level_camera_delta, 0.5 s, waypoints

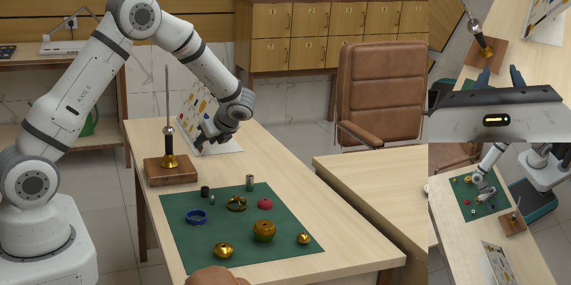R -22 509 1264, -43 70 57, 80 0 60, 45. Camera 651, 0 37 93, 100 -1 0

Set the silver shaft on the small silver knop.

R637558462499501500497
